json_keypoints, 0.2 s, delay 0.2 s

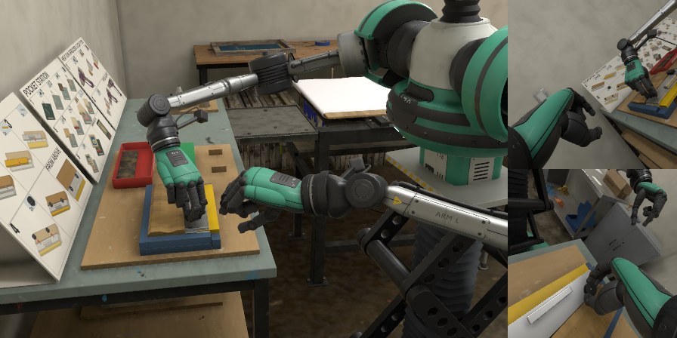R 530 -96 67, 0 -1 -100, -35 94 -1, 19, tips 15 31 123, 23 65 125, 6 66 125, -10 41 57, -22 42 51. L 484 144 174, 53 -36 -77, -64 43 -64, 13, tips 15 -27 125, 15 -67 125, 7 -43 74, -10 -41 65, -21 -39 59. Base. Camera 624 832 559, -22 -89 -40, -97 25 -1
{"right": {"points": [530.7, -94.9, 187.3, 537.1, -114.3, 67.4, 523.4, -77.5, 67.2], "thumb": [14.6, 31.3, 123.5], "index": [23.4, 65.4, 124.9], "middle": [6.1, 65.6, 124.7], "ring": [-9.9, 41.3, 56.5], "little": [-21.5, 41.8, 51.2]}, "left": {"points": [420.9, 187.2, 266.4, 473.3, 151.2, 163.3, 494.5, 136.7, 184.5], "thumb": [14.8, -26.8, 124.5], "index": [15.0, -66.8, 125.2], "middle": [6.6, -43.5, 73.8], "ring": [-9.8, -40.6, 65.5], "little": [-21.0, -39.2, 59.4]}, "base": [0.0, 0.0, 0.000]}

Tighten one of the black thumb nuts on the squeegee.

{"right": {"points": [527.8, -95.8, 188.8, 522.1, -105.5, 68.8, 532.7, -85.8, 68.8], "thumb": [19.1, 63.8, 108.4], "index": [21.5, 46.4, 117.8], "middle": [4.9, 47.6, 116.7], "ring": [-10.5, 42.4, 56.0], "little": [-21.0, 41.4, 51.3]}, "left": {"points": [420.4, 187.4, 266.1, 473.0, 151.3, 163.2, 493.8, 137.1, 184.0], "thumb": [14.9, -26.8, 123.7], "index": [15.2, -66.9, 125.1], "middle": [5.7, -43.4, 73.6], "ring": [-9.8, -40.9, 65.1], "little": [-21.4, -39.2, 58.9]}, "base": [0.1, 0.0, 0.000]}
